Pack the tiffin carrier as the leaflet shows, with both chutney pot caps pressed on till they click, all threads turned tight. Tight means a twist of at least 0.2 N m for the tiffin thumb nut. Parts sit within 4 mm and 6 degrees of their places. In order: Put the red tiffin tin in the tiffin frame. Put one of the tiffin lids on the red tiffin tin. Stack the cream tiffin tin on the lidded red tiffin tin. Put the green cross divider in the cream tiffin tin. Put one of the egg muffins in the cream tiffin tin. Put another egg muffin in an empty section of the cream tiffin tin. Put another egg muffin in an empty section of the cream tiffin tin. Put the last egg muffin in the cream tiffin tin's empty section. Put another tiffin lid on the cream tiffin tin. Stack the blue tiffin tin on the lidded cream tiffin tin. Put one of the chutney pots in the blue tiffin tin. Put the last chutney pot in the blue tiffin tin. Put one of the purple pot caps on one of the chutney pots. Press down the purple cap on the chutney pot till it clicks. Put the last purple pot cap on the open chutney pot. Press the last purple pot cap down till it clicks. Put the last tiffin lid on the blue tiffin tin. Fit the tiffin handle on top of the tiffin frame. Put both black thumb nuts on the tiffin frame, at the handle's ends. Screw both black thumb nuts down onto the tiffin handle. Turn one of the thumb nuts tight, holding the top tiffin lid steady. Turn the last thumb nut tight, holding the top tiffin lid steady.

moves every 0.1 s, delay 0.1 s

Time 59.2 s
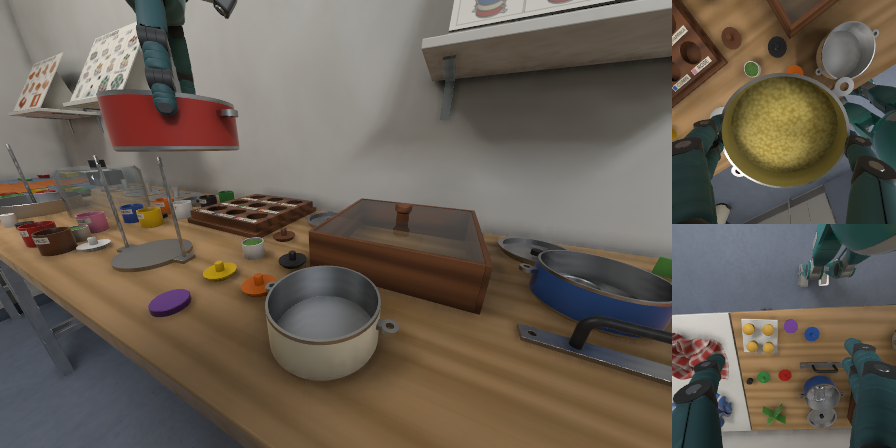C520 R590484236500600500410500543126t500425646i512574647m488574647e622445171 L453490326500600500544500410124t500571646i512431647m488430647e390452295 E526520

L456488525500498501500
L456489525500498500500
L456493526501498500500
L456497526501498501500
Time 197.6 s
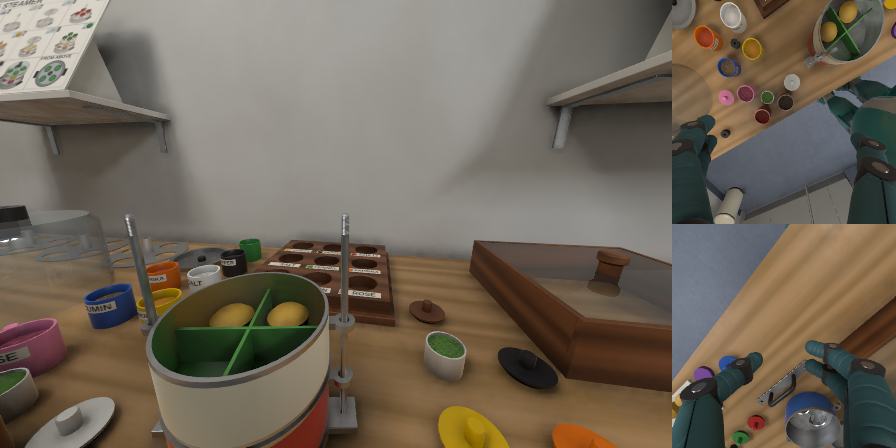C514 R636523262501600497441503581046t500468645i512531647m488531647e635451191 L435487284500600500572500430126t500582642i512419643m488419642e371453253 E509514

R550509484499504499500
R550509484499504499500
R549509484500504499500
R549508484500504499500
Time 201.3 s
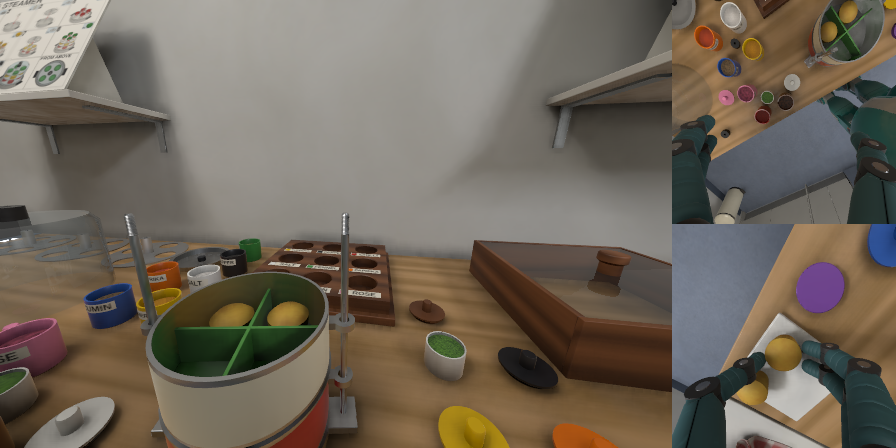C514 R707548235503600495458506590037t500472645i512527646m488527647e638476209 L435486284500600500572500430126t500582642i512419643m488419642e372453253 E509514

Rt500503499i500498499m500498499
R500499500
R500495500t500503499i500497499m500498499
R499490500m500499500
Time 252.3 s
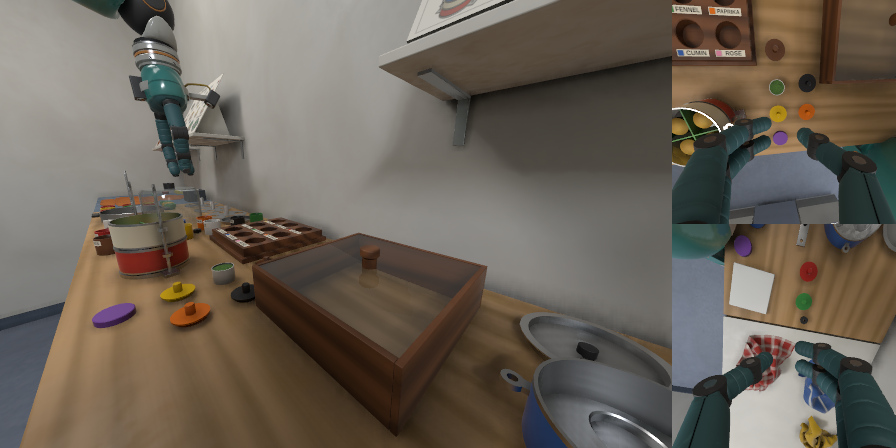C514 R587486206500600500553500585024t500479645i512520646m488520647e597448135 L439500350514599494564487425028t500523646i512478646m488478647e388433293 E546514

L549507480495492492500
L548507480494493492500
L548507480494493492500
L549508480494493491500
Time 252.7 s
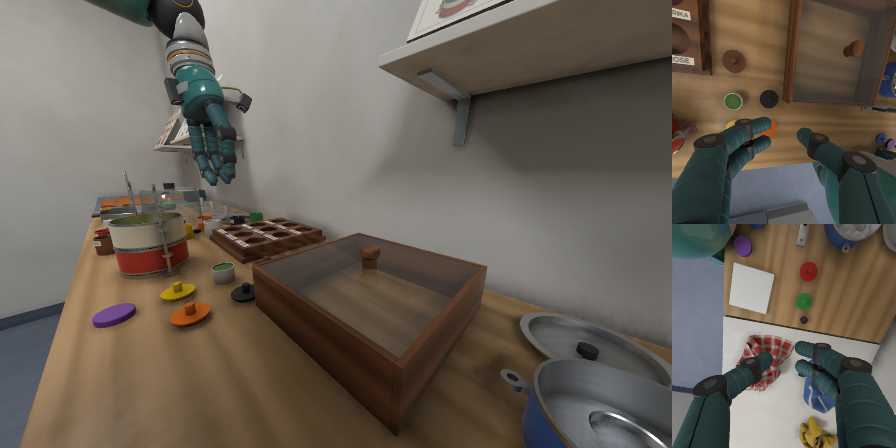C514 R587486206500600500553500585024t500479645i512520646m488520647e597448135 L461502341525596488570473434028t500523646i512478646m488478647e390436298 E546514

L549510480494493491500
L548512480493494490500
L547512480493494490500
L546512481493493490500
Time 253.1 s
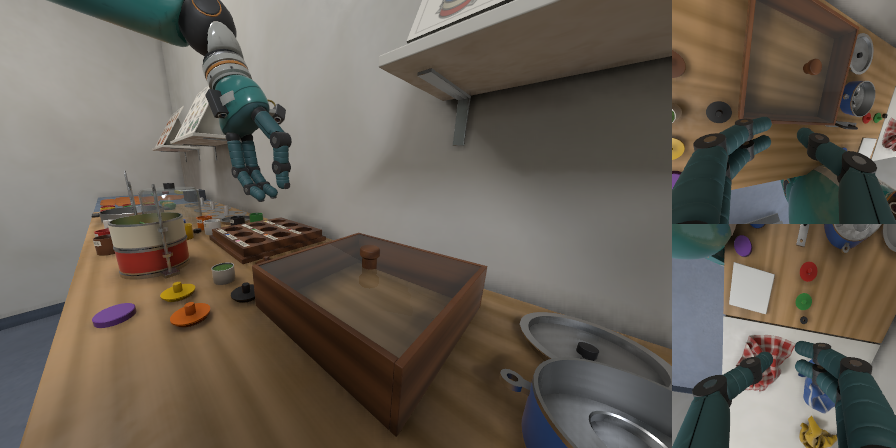C514 R587486206500600500553500585024t500479645i512520646m488520647e597448135 L482507331540590482571457445028t500523646i512478646m488478647e393442307 E546514

L540511483493494491500
L533509486495496493500
L523506490496497495500
L515504494497498497500
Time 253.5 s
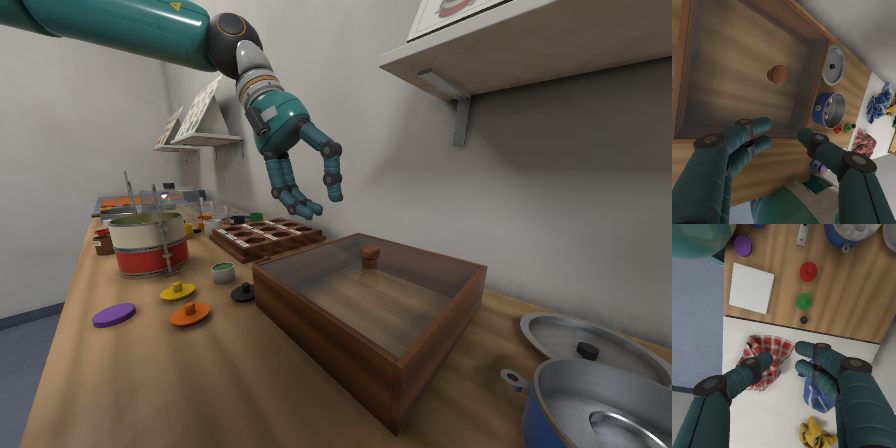C514 R587486206500600500553500585024t500479645i512520646m488520647e597448135 L499511324551583477570444455028t500523646i512478646m488478647e398451316 E546514

L507502497499499498500
hold
hold
hold
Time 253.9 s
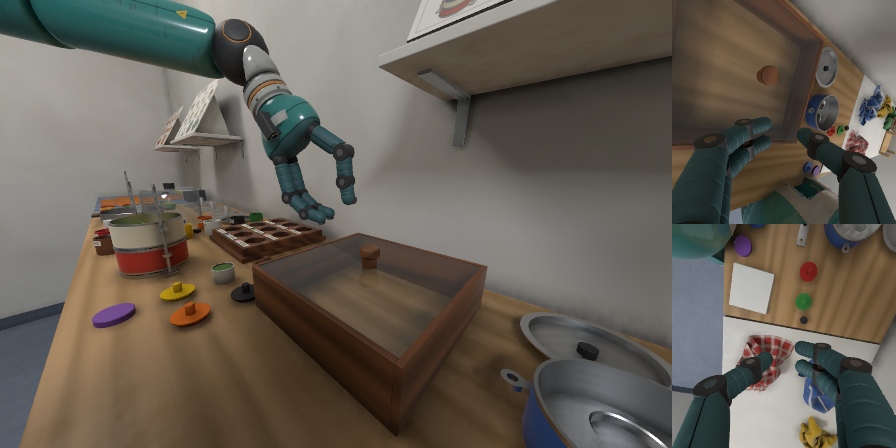C514 R587486206500600500553500585024t500479645i512520646m488520647e597448135 L502511323554581476569442457028t500523646i512478646m488478647e399454318 E546514

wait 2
Le499503500
hold
Le499508501
hold
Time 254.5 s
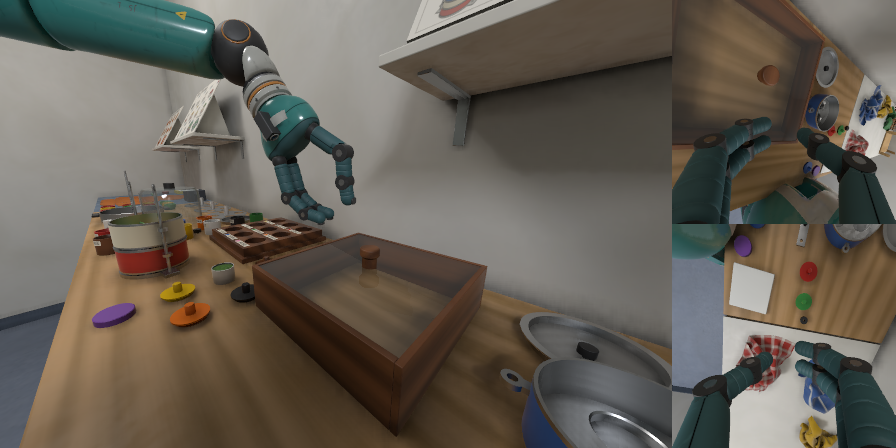C514 R587486206500600500553500585024t500479645i512520646m488520647e597448135 L502512323553581476569442457028t500523646i512478646m488478647e399454318 E546514

L499501501e500511502
Le498513502
Le497516502
Le500514503
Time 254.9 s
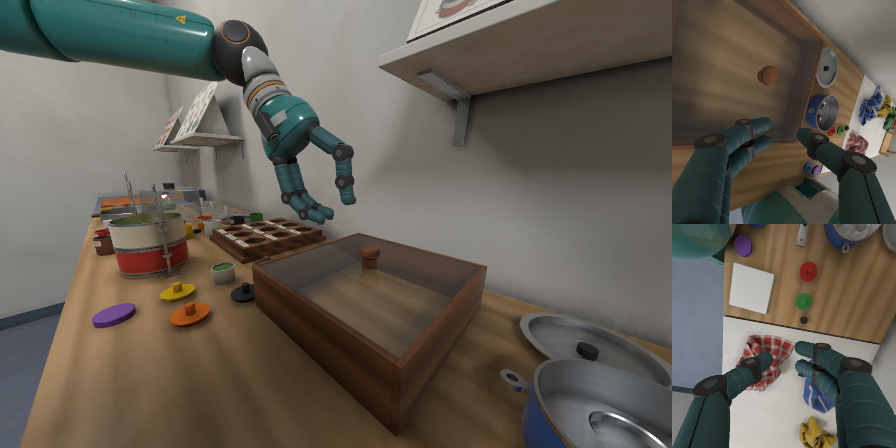C514 R587486206500600500553500585024t500479645i512520646m488520647e597448135 L502512323553581476569442457028t500523646i512478646m488478647e398459319 E546514

hold
hold
hold
L506501497501499500500
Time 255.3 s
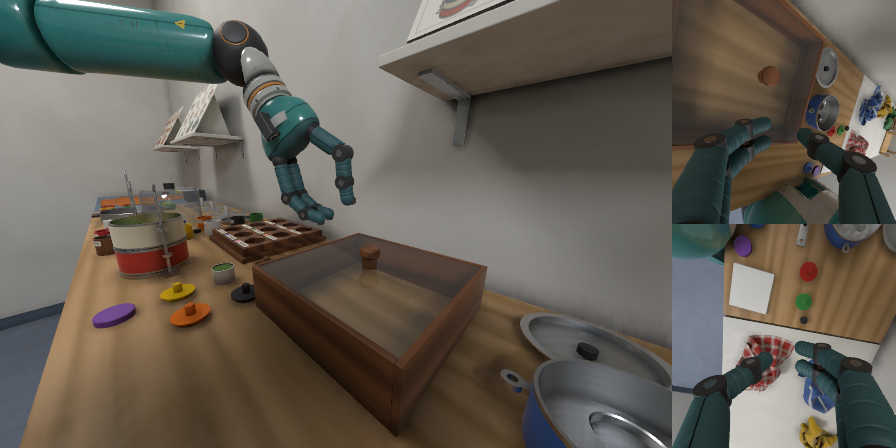C514 R587486206500600500553500585024t500479645i512520646m488520647e597448135 L502512323553581476569442456028t500523646i512478646m488478647e398463320 E546514

L513503495502498500500
L523505493503496499500
L531507490503495499500
L540508487504494499500
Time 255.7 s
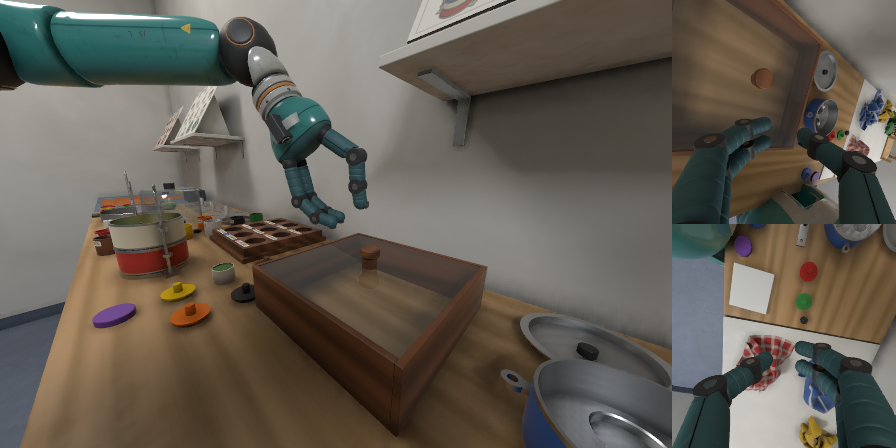C514 R587486206500600500553500585024t500479645i512520646m488520647e597448135 L507513321555581480570443457028t500523646i512478646m488478647e401469323 E546514

L546509485506493498500
L549511484506492497500
L549512485506491497500
L549512486506491497500
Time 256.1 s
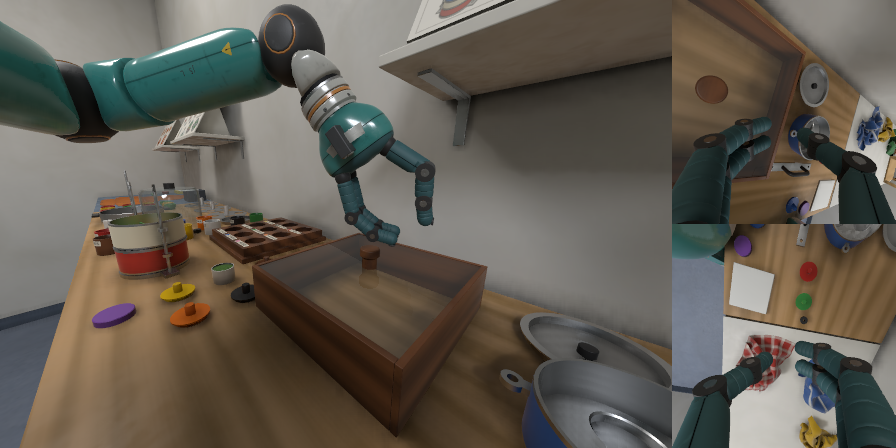C514 R587486206500600500553500585024t500479645i512520646m488520647e597448135 L526517315558581491572444460028t500523646i512478646m488478647e420482332 E546514

L549514487506491496500
L548516489506491497500
L548518491505492498500
L548520494504492499500
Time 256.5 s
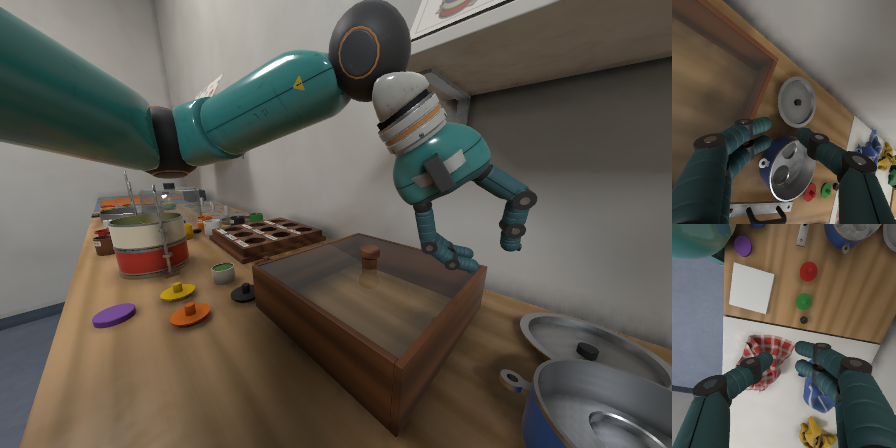C514 R587486206500600500553500585024t500479645i512520646m488520647e597448135 L548523310562578505575443465028t500523646i512478646m488478647e445494335 E546514

L546523498502491501500
L542524502500491505500
L537523505498491510500
L529519506496492513500
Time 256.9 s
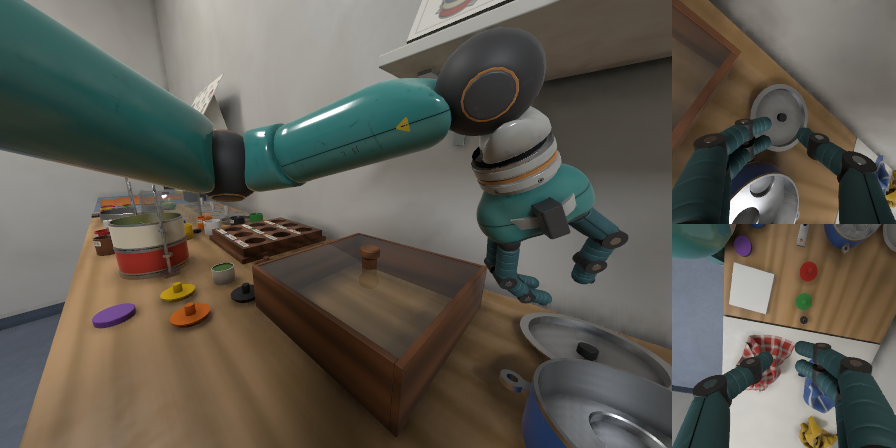C514 R587486206500600500553500585024t500479645i512520646m488520647e597448135 L568532309559580515580446473028t500523646i512478646m488478647e467501330 E546514

L521516506494493514500
L513512505493494515500
L508510503493495516500
L506507502494495515500
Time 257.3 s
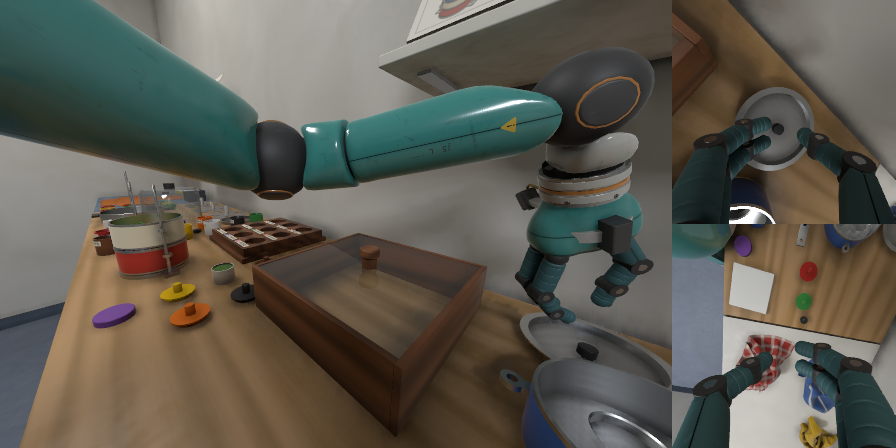C514 R587486206500600500553500585024t500479645i512520646m488520647e597448135 L578539311539591513592463486028t500523646i512478646m488478647e485498323 E546514

L504506501494495515500
L502504501494496513500
L500503500495497511500
L500502500497498508500
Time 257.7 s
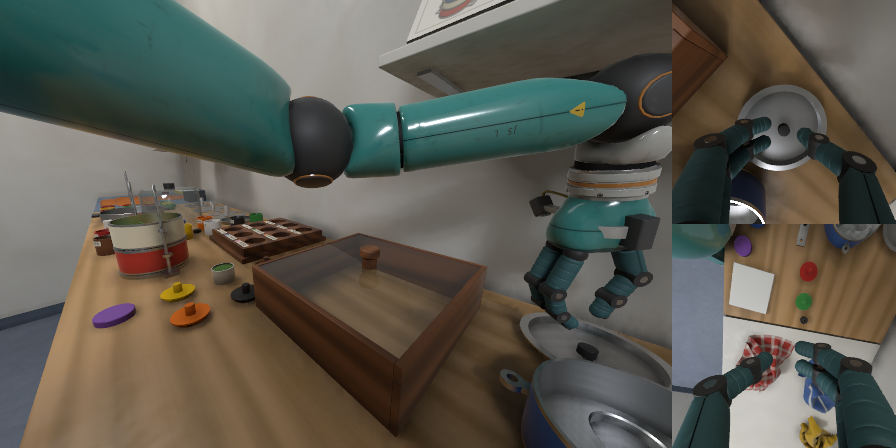C514 R587487206500600500553500585024t500479645i512520646m488520647e597448135 L580543312517598506599484495028t500523646i512478646m488478647e496494317 E546514

L500501500499498505500
hold
hold
hold
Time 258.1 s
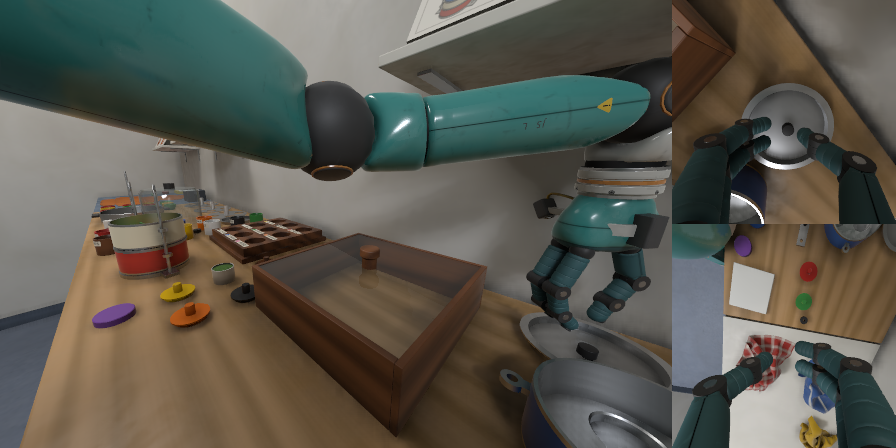C514 R587487206500600500553500585024t500479645i512520646m488520647e597448135 L580543312508600504600492498028t500523646i512478646m488478647e501492313 E546514

hold
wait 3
L502503498499500501500
L504506496498500503500
L506509493498500505500
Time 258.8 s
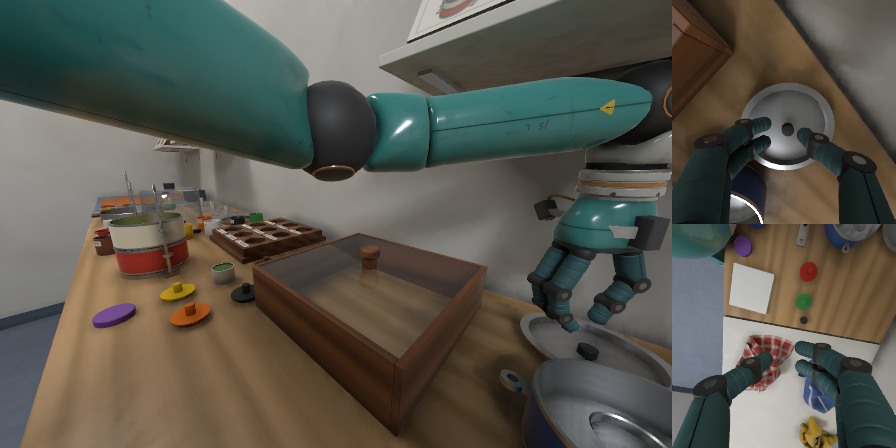C514 R587486206500600500553500585024t500479645i512520646m488520647e597448135 L580544311507600503600493499028t500523646i512478646m488478647e501492313 E546514

L507512492498500506500
L506515494498500504500
L503514498
L501511500
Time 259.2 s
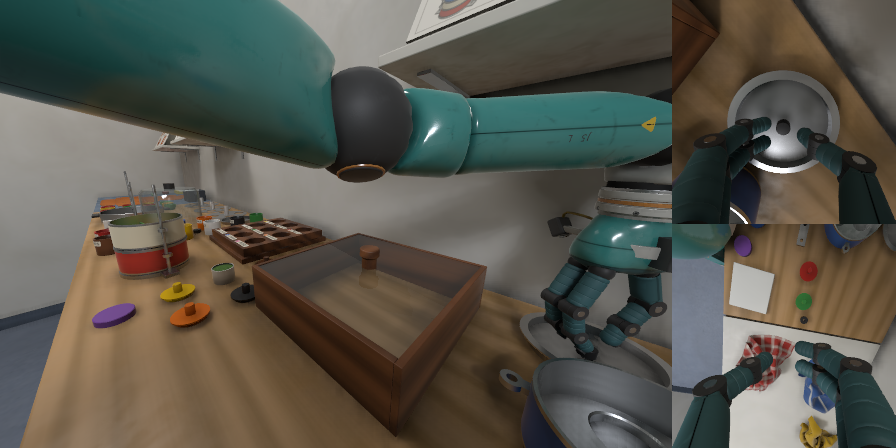C514 R587487206500600500553500585024t500479645i512520646m488520647e597448135 L582550309500600500600500499028t500523646i512478646m488478647e507492306 E546514

L500508500500500500500
L500505500
hold
hold
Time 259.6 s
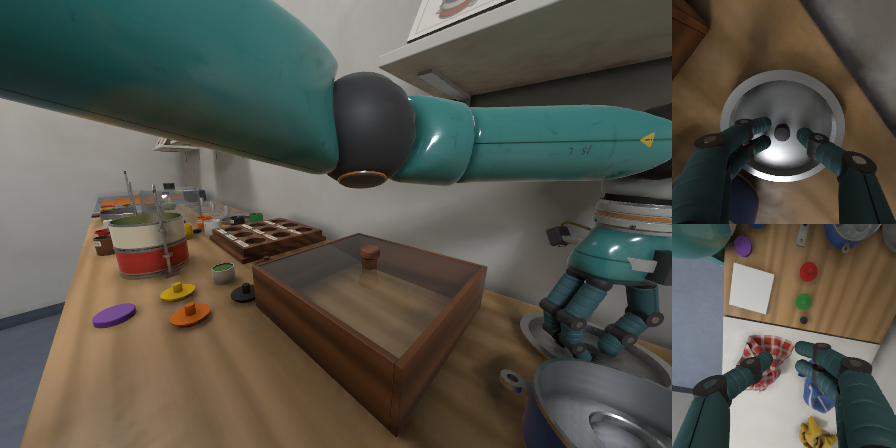C514 R587486206500600500553500585024t500479645i512520646m488520647e597448135 L583552309500600500600500499027t500523645i512478646m488478647e508493305 E546514

hold
Lt500495500i500505500m500505500
hold
Lt500495500m500505500
L499501500t500495500i500505500m500506500
Lt500495500i500505500m500506500
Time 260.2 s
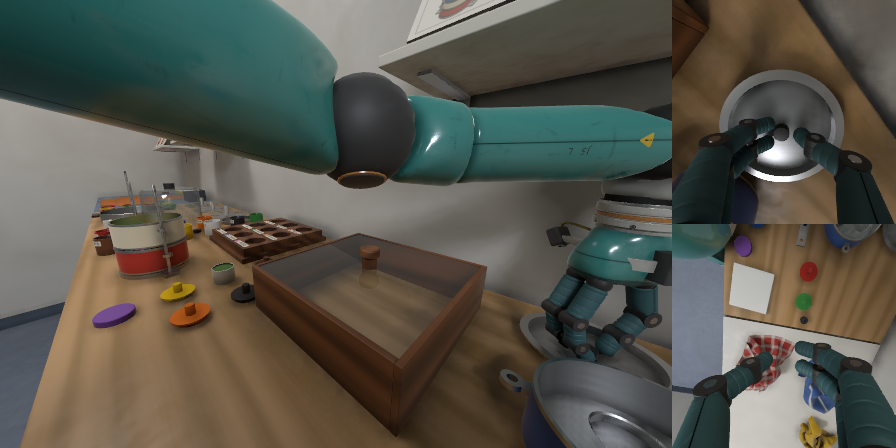C514 R587487206500600500553500585024t500479645i512520646m488520647e597448135 L583552309501600500600499499019t500518645i512483646m488483647e508494305 E546514

Lt500495500i500505500m500506500
Lt500495500i500505500m500506500
Lt500500499i500505500m500501499
Lt500497498i500502499m500503498
Lt500493497i500503498m500506497
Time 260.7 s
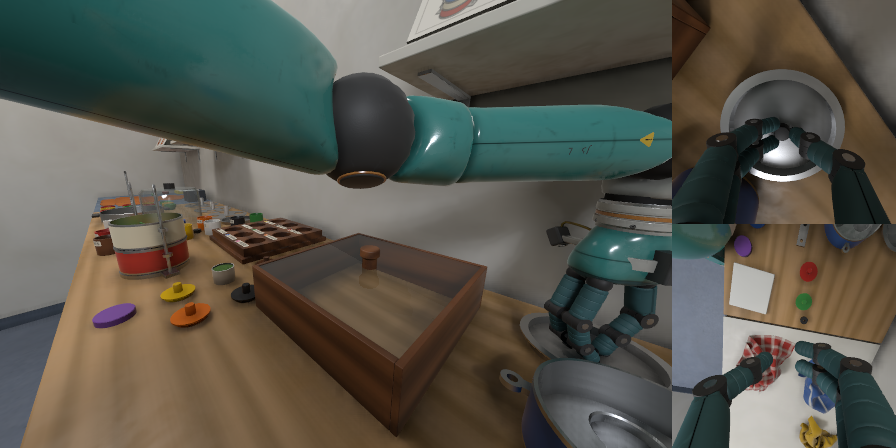C514 R587487206500600500553500585024t500479645i512520646m488520647e597448135 L583552309500600500600500499010t500514646i512488647m488488648e508494305 E546514

Lt500490496i500505497m500507497
Lt500491497
hold
Lm500507498
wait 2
L500496500
L500491500
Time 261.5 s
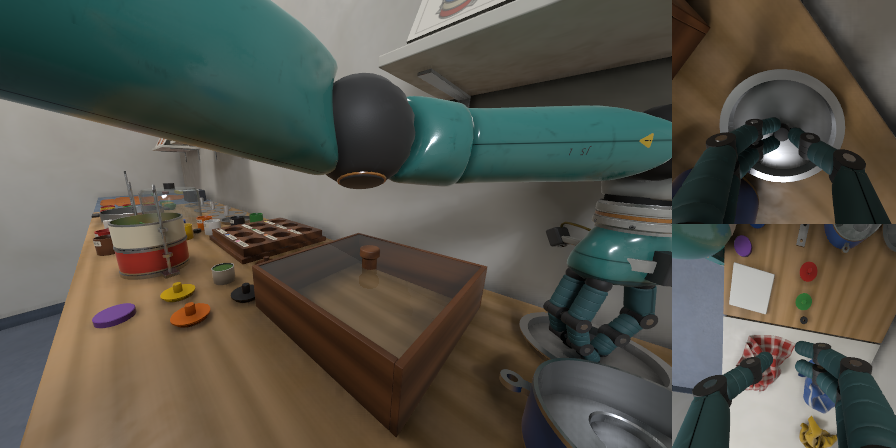C514 R587486206500600500553500585024t500479645i512520646m488520647e597448135 L582553309500600500600500499008t500513645i512488646m488488647e508494305 E546514

L500486500502500499500
L500486499504500498500
L499489498507500498500
L499494497509500497500
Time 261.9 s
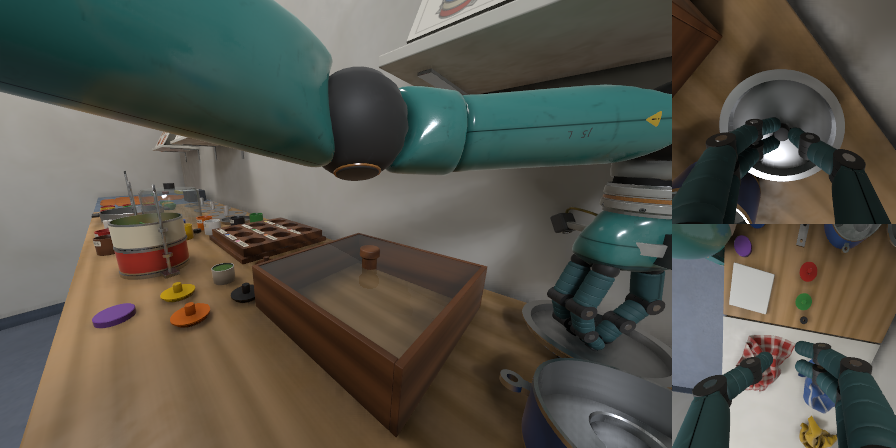C514 R587486206500600500553500585024t500479645i512520646m488520647e597448135 L582547309502600504600498499008t500513645i512488646m488488647e507492307 E546514

L499497497512499495500
L497498497515499493500
L495495497516499492500
L493492497516499491500e490504510
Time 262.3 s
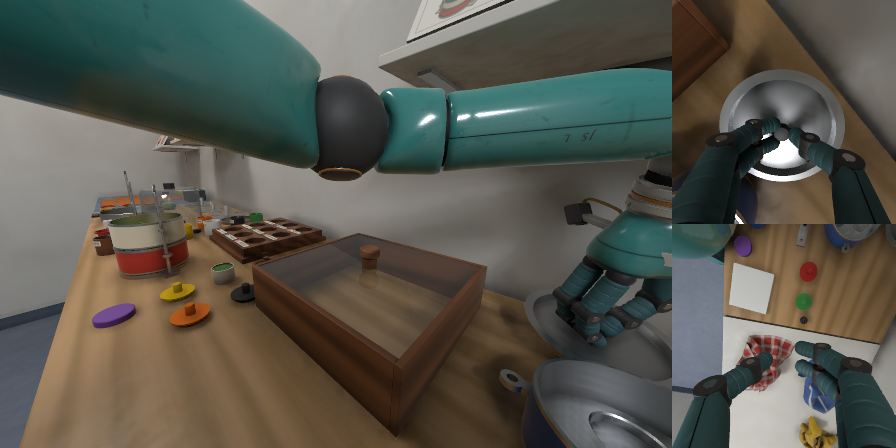C514 R587486206500600500553500585024t500479645i512520646m488520647e597448135 L581546307510597524599490499008t500513645i512488646m488488647e503492310 E546514

L491487498516499491500
L489482499515499490500
L484475501514499490500
L478471502512499490500e484480518
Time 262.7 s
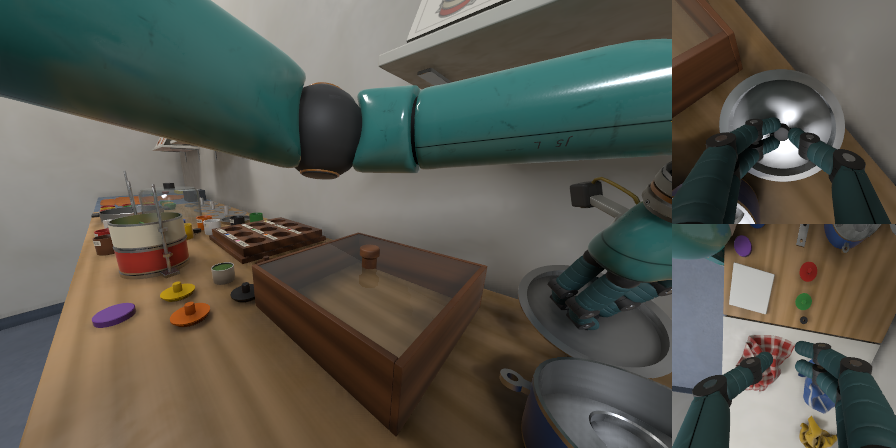C514 R587486206500600500553500585024t500479645i512520646m488520647e597448135 L577538307524586545597475496008t500513645i512488646m488488647e498492315 E546514

L471468504509499491500e479468522
L464467506505500493500e473466523
L458471507501500496500e466475522
L455475509497499499500
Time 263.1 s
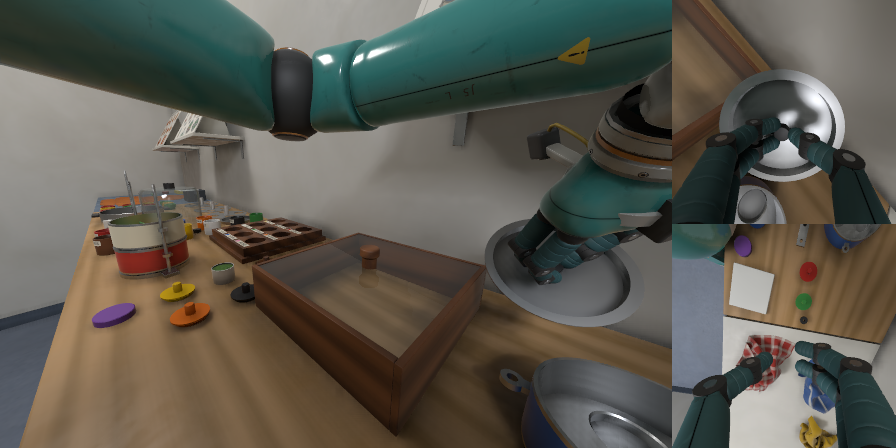C514 R587486206500600500553500585024t500479645i512520646m488520647e597448135 L563525309534576555593464493008t500513645i512488646m488488647e489481325 E546514

L453478511494499501500
L452482512492500502500
L452484514491500502500
L452486516491500502500
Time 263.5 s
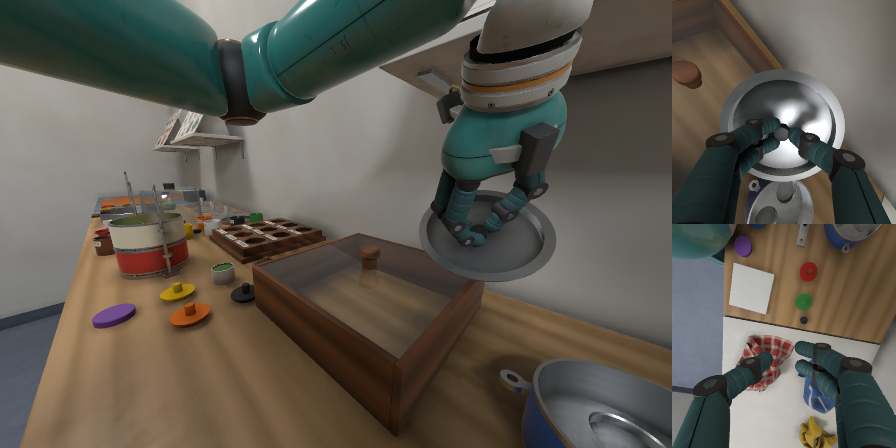C514 R587487206500600500553500585024t500479645i512520646m488520647e597448135 L542516314534581548593463497008t500513645i512488646m488488647e469475333 E546514

L451488517491500503500
L451489518491499504500
L452490519491499504500
L452490520491500503500
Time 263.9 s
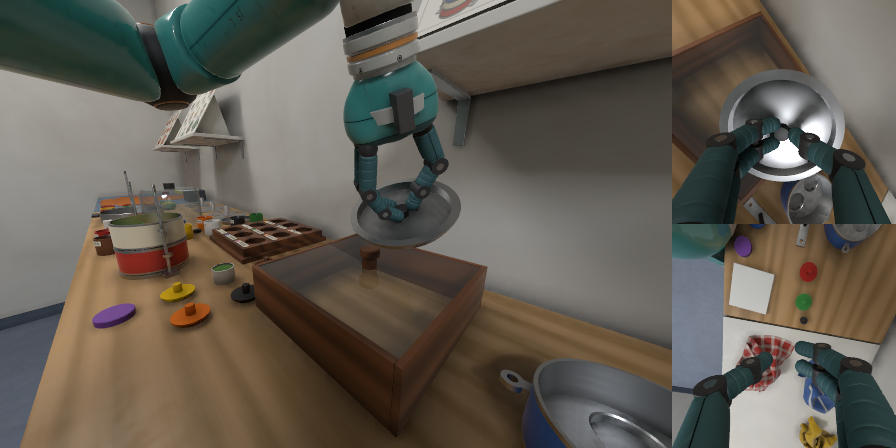C514 R587487206500600500553500585024t500479645i512520646m488520647e597448135 L521511321530588538594467502008t500513645i512488646m488488647e443469336 E546514

L452490521491500503500
L452489521492500504500
L452489521492499504500
L453489521493499503500
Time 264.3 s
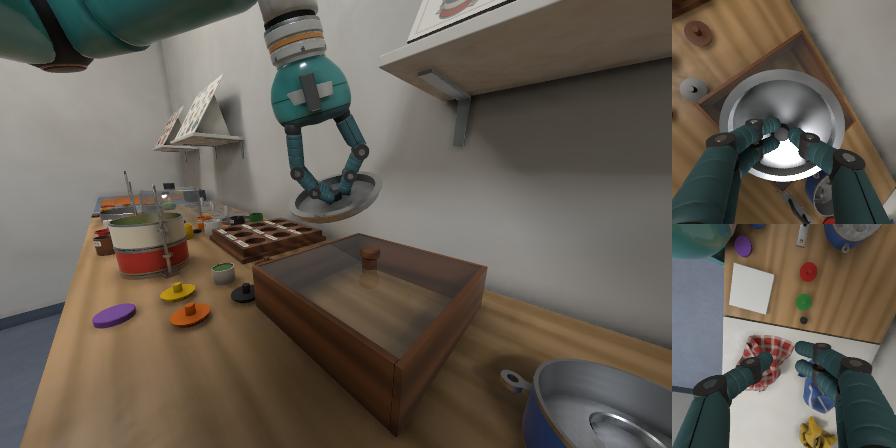C514 R587487206500600500553500585024t500479645i512520646m488520647e597448135 L500507330525593526596472506008t500513645i512488646m488488647e415460329 E546514

L453489522493500503500
L453489522494500503500
L453490522494499504500
L453490522494499504500
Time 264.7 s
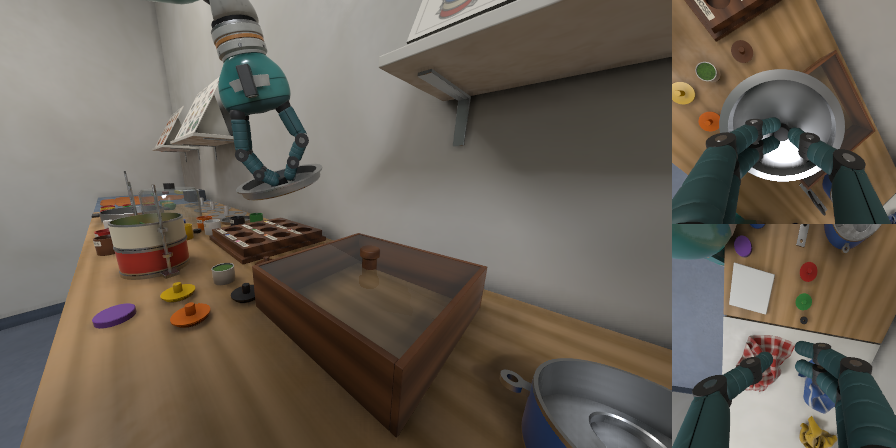C514 R587487206500600500553500585024t500479645i512520646m488520647e597448135 L479502339521596517597477509008t500513645i512488646m488488647e396447313 E546514

L453490522495499503500
L453491522496500503500e488490478
L453492522496500504500
L453494522496499504500
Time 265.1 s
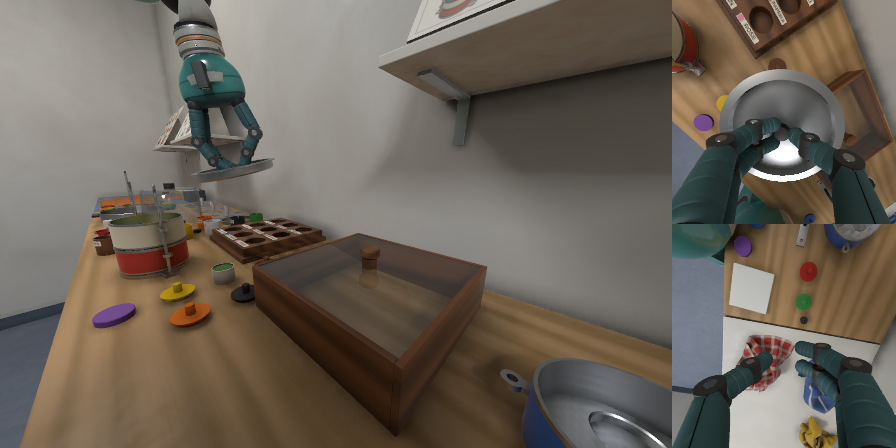C514 R587486206500600500553500585024t500479645i512520646m488520647e597448135 L458498349516598510598483512008t500513645i512488646m488488647e389440301 E546514

L452496522496499504500
L452498521497499504500
L452499521497499504500
L453501521497499504500
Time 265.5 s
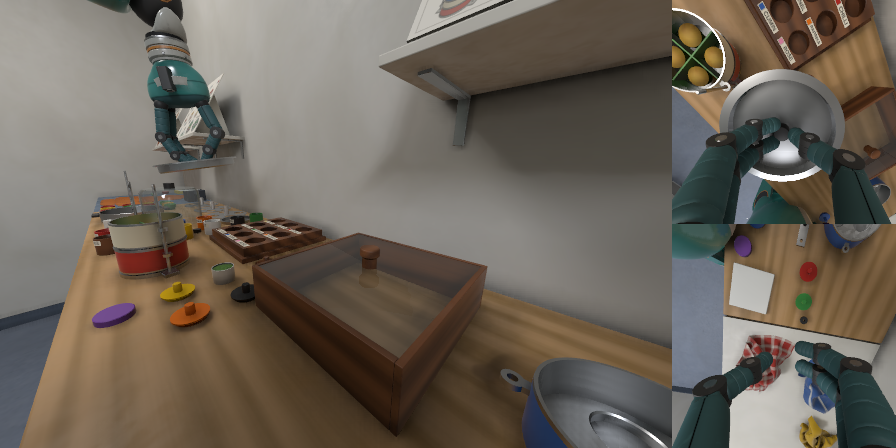C514 R587486206500600500553500585024t500479645i512520646m488520647e597448135 L437496359511599505598489514008t500513645i512488646m488488647e387438296 E546514

L453504521498499504500
L453505520498499504500
L453506520498499504500
L455507519499499504500
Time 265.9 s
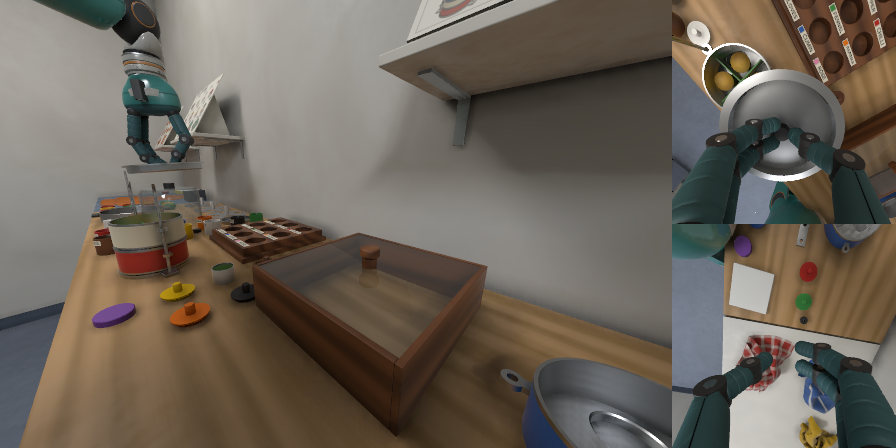C514 R587486206500600500553500585024t500479645i512520646m488520647e597448135 L416498368506600501599494516008t500513645i512488646m488488647e387438297 E546514

L461508516499499504500
L469507513
L478505509500500503500
L485503505
